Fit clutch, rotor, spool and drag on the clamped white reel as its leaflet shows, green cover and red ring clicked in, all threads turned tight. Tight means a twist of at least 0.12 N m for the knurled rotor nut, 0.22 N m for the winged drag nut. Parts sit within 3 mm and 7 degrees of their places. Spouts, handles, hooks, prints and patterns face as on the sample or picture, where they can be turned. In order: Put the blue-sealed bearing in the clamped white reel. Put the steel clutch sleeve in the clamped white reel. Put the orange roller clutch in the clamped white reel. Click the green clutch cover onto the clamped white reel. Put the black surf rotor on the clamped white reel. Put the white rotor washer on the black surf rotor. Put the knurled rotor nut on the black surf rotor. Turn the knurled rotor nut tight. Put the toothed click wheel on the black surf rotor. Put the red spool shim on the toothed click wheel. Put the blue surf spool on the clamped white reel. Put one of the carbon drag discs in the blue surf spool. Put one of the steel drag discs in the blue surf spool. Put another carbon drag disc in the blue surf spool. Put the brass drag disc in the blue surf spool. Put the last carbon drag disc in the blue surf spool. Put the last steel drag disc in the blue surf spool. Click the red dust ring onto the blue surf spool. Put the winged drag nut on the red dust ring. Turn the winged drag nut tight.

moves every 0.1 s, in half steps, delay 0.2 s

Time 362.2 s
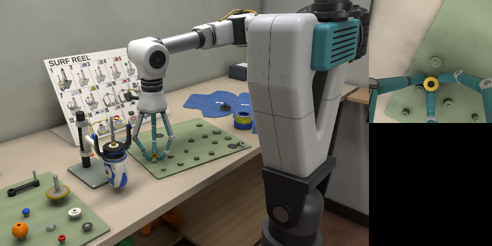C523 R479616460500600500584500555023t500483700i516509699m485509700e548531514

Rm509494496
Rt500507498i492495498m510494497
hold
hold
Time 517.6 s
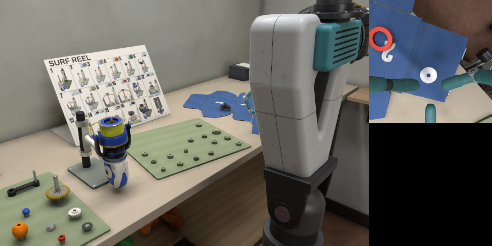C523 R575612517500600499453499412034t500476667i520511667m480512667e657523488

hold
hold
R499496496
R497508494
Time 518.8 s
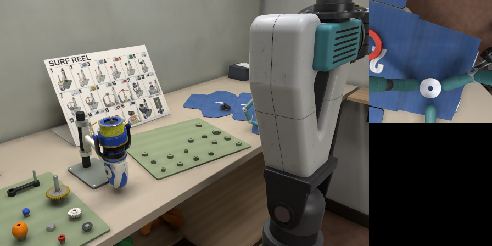C523 R575623517500600500451500413034t500476667i520511667m480512667e655524490

R500504497
Rt500500501
hold
Rt500499502i500501501m500500501
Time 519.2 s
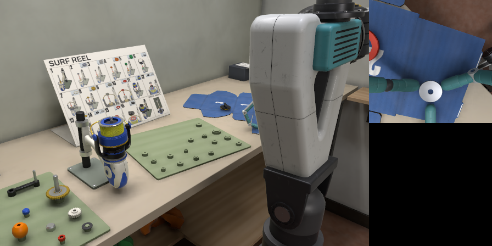C523 R575625517500600501451501413034t500477666i520511667m480512667e655524491

hold
Rt500501502i498499501m502499501
Rt500504501i496498500m504497500
Rm504497500
Rt500504501i497498500m503498500
Rt500502499i496498498m504498498
Rt500502499i496498498m504498498
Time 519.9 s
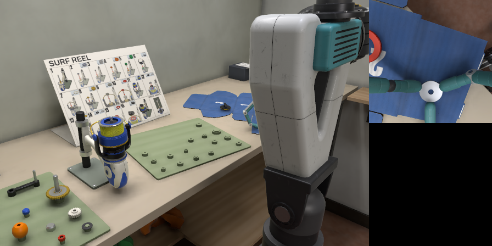C523 R575625517500600501451501413027t500480667i518510667m483509667e655524491

hold
hold
R500488497
R500474497
R499456496t500501499i496498498m504499498
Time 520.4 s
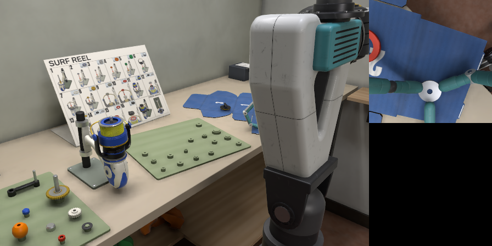C523 R575625517500600501451500413025t500482666i517509667m483508667e655524491

R490442490500498500500t500503498i496497498m504498498
R462438467500496500500t500505498i494496498m506497498
R432440444500494500500
R406444423500492500500
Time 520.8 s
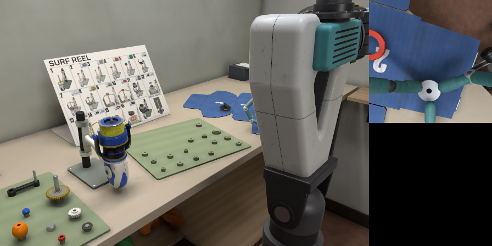C523 R575620517500600500451500413024t500481666i516509666m484509667e656523490

R397450416
R393454412499494499500
R391456411
R391458411500496500500e387502576
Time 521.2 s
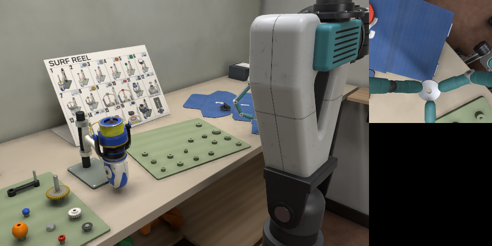C523 R561610507500600501455500411024t500481666i516509667m484509667e648524497

R391458411500496500500e376494573
R393458412500494500500t500504498i495496497m505496497
R393458409500494500500
R393458409500494500500
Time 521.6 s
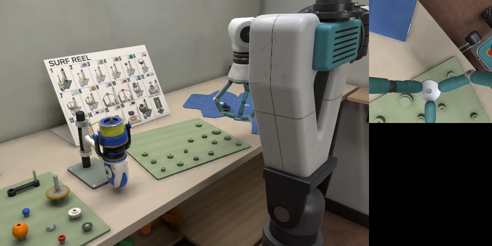C523 R543604492500600501457501410024t500481666i516509667m484509667e629525511

R393458409499494501500e341486534
R393458409499494501500e341482523
R393458409499492501500e340478510
R393458409
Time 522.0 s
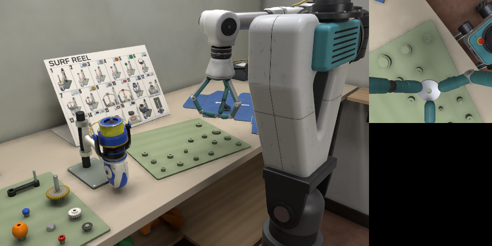C523 R525597477501600501460501408024t500481666i516509667m484508667e601523521

R393458409500494500500
R394456411500494500500
R395456409
R395454409500496503500
